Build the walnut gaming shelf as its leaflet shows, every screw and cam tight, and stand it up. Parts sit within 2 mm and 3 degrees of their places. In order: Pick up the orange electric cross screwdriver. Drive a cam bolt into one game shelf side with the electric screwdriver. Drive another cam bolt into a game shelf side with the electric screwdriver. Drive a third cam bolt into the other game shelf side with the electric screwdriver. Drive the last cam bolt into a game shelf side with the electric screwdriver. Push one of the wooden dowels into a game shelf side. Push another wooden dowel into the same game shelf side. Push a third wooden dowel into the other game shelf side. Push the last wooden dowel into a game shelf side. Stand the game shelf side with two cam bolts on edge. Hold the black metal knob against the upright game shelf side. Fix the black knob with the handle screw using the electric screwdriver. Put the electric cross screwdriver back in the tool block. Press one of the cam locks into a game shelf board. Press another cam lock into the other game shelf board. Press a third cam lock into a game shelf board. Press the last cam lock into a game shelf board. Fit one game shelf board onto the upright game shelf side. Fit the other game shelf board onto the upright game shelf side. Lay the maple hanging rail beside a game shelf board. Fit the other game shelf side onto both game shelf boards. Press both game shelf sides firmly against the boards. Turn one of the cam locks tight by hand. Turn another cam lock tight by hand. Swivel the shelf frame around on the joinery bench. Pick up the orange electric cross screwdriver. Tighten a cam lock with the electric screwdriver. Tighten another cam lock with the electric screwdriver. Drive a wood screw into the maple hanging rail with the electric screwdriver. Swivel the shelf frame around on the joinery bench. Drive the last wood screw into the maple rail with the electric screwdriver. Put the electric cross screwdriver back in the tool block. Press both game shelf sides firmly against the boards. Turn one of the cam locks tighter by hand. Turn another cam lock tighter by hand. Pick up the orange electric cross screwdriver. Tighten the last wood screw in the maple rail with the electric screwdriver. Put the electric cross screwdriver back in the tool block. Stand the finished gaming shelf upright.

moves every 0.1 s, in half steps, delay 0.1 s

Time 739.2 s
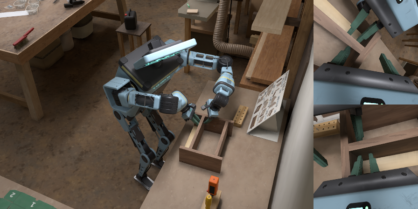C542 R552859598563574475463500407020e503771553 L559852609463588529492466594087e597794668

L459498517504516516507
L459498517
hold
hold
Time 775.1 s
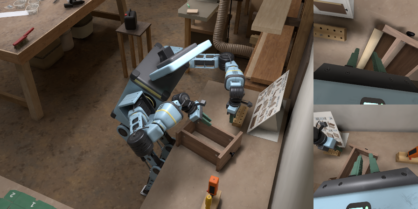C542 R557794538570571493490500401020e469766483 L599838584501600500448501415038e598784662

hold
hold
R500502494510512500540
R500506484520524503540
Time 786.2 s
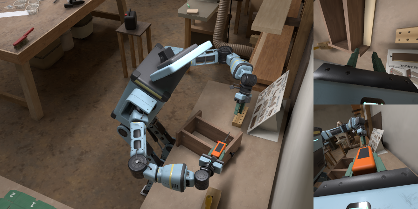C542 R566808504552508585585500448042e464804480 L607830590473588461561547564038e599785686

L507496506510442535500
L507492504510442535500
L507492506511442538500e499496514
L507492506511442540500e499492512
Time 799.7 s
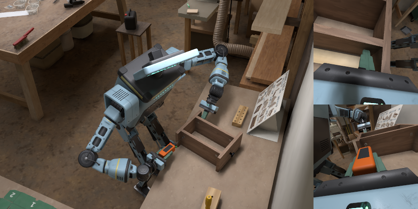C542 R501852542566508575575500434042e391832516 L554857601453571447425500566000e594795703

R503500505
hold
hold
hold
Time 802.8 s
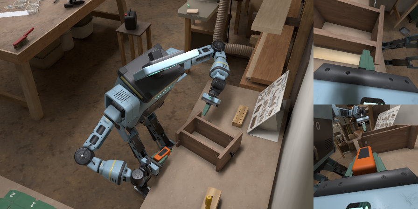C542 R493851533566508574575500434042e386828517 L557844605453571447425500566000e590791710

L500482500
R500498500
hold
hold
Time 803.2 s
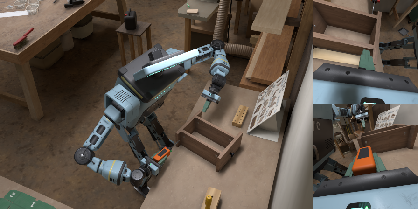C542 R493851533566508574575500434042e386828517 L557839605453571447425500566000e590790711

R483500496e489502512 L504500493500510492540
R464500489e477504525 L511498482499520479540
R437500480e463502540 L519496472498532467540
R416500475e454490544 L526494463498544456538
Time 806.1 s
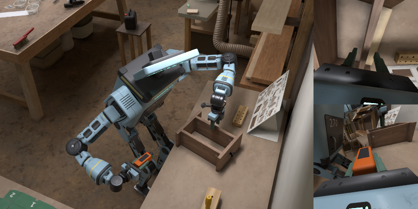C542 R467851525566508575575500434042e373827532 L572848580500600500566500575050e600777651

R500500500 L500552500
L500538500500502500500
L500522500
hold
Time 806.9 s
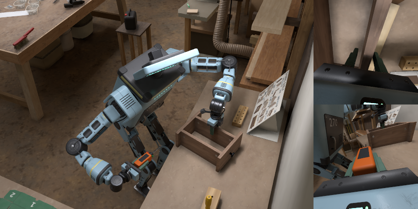C542 R467851525566508575575500434042e373827531 L572858580500600500567500575037e600783650

L500500500500500500470
hold
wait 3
L497500505500494500500
L490500508500488500500
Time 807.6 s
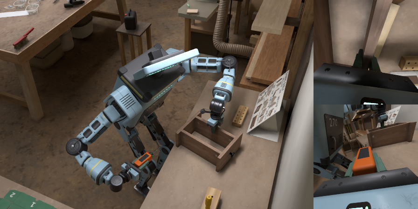C542 R467851525566508575575500434042e373827531 L572858580500600500566500575018e600783650

L482500514500476500500
L475500518500468500500
L470500519500460502500
L470500519500460502500
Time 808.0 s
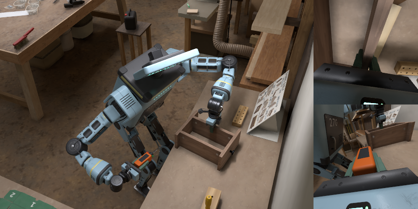C542 R467851525566508575575500434042e373827532 L568858583500600500554500584018e600783651

L483500512e500494502
L495500503500492502500
L500502500
hold
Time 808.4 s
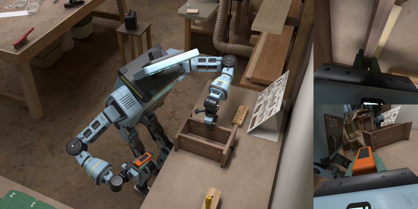C542 R467851525566508575575500434042e373827532 L565858585500600500543500590018e600782651

hold
L500502500500498502520
hold
hold
hold
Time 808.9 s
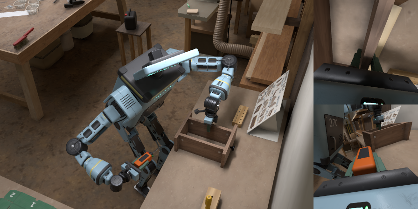C542 R467851525566508575575500434042e373827531 L565858585500600500543500590038e600782651

hold
hold
R514484503 L500486500
R531468508 L500470500
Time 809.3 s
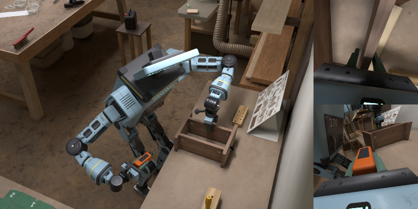C542 R467851525566508574575500434042e373827531 L565858585500600500542500591038e600782652

R550448513 L500452500
R566432518 L500438502
R573422520e531508466 L500434502
R574422518e538514464 L500442502
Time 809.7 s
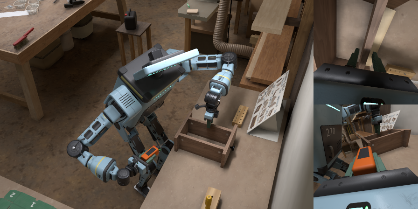C542 R479839528566508575575500434042e376825526 L565846585500600499542501591038e600778653

R570428517e546520464 L500458502
R564434516e544512464 L500474500
R547450512e532500469 L500488500
R528470505e520496478
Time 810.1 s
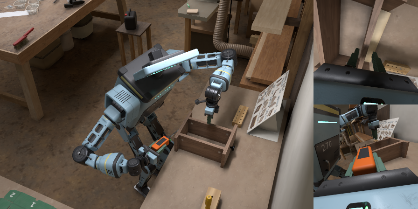C542 R495823532566508575575500434042e386827516 L565838586500600500542500591038e599773655

R512486501e511500490
R504494501e505500497
hold
hold
hold
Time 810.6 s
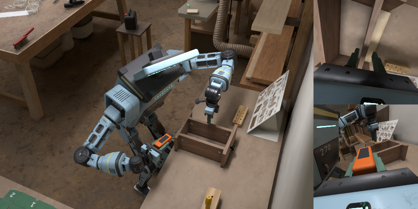C542 R497821533566508575575500434042e387827515 L565838586500600500542500591038e599773655

B501503504
B501507510
B502512517
B503518524
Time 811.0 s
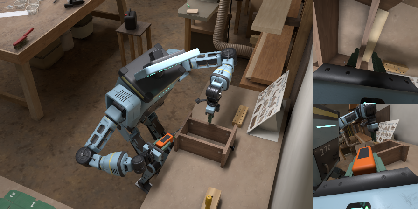C542 R500821534565508576576500435042e390827515 L567838589500600500541500591038e600773657

B503522531
B503526536
B504529541
B504532545
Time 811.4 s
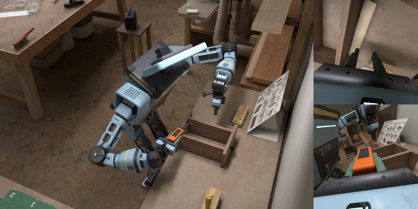C542 R517821545557508582582500443042e408827515 L579838606500600500531500595038e604773676

B504535548
B505536549
B505536550
B504536550
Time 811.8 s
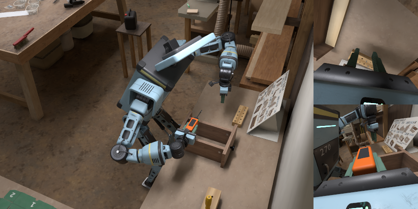C542 R540821565544508589590500456042e436827518 L592838634500600500517500599038e607773706

B504535549
B504534547
B504532545
B504529540
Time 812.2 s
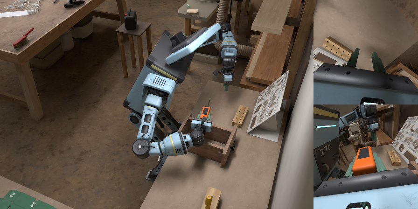C542 R562821590529508595596500471042e470827528 L602838667500600499500501600038e604773744

B504525535
L499500498 B503521529
B502516523
B502511516
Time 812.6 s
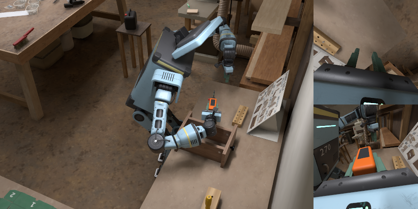C542 R573821606520508598598500480042e487827535 L606838686500600499491501600038e601773763

B501506510
hold
hold
hold
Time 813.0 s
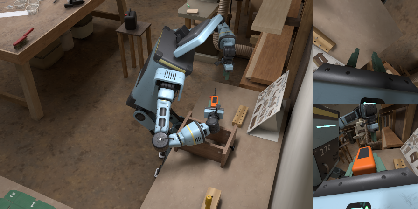C542 R575821608518508598598500482042e490827537 L606838689500600500489500599038e600773766

hold
hold
R505494503495496486500
R509490506487492470500
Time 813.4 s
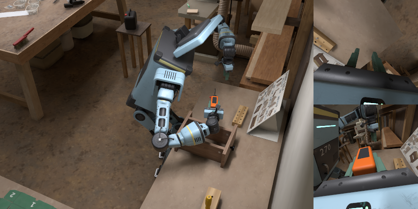C542 R575821608518508598598499482042e490827537 L606838689500600500489500599038e600773766

R514486510478488455500
R519482513473484444500
R524478512472482437500
R524478512472482437500
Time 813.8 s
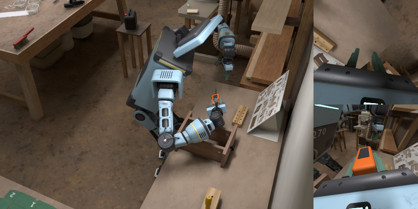C542 R578818611512520597592461496042e499828536 L606838689500600500489500599038e600773766

R524480512472484437500
R524480512470484437500
R524478510470482437500
R526476511472478437500
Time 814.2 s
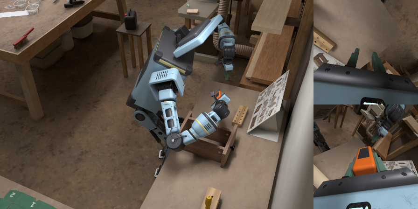C542 R584813613513536592562425521042e511829537 L606838689500600500489500599038e600773766

R526478511472476439500
R524480512473474444500
R524480512472468446500
R524482510470464445500
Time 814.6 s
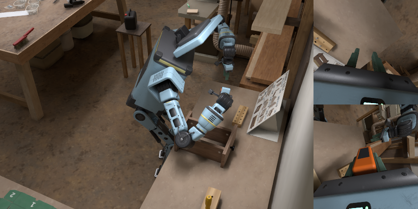C542 R590808616514551585511414550042e529827540 L606838689500600500489500599038e600773766

R526486513472462448500
R528492513471460450500
R530496514473458450500
R531500516473456452500
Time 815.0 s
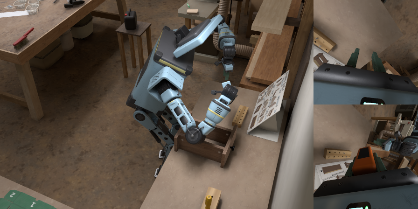C542 R595807619513563577468429563042e540825544 L606838689500600500489500599038e600773766

R531502516472454454500
R531502516474450456500
R531500516475448459500e546466522
R531500516475446461500e541458516
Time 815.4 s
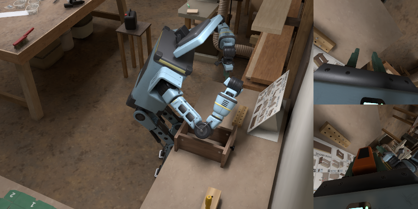C542 R602808622509574567426460554042e552821551 L606838689500600500489500599038e600773766

R530500514475446461500e536452513
R529502515474444463500e533446510
R529502515476442465500e530444512
R532502514477440468500e529446515
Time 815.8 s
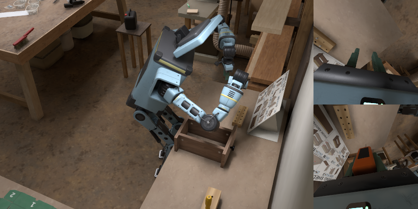C542 R610809626506585552401497516042e562808555 L606838689500600500489500599038e600773766

R530502514479440470500e530454522
R529506515480438472500e529454524
R529508515481436477500e528460528
R528510513481436479500e528458530
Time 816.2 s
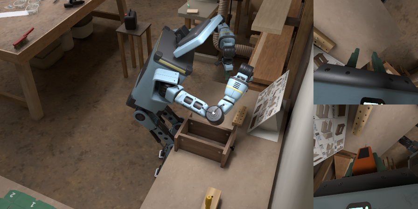C542 R617811629502592540406515468042e568798560 L606838689500600500489500599038e600773766

R526512513480434483500e525452531
R526514513481432485500e526454535
R528514513481432485500e524458537
R528516513481432487500e523464541
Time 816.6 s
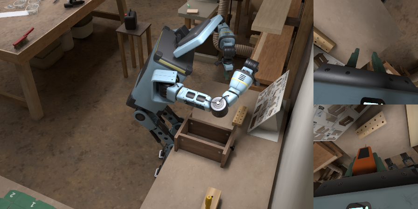C542 R623814631496597524436517425042e574789567 L606839689500600500489500599038e600773766

R528512513481430487500e524468545
R528516513481432487500e517466539
R528516511483434487500e517474539
R528510511484440488500e512482534
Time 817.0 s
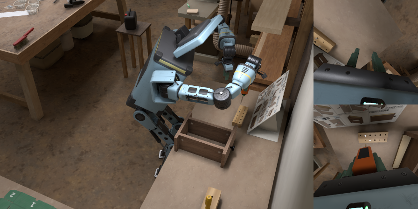C542 R628817634497600509478508403042e577783575 L606838689500600500489500599038e600773766

R520510509487454493500
R513504505491470494500
R506502501497486497500
hold
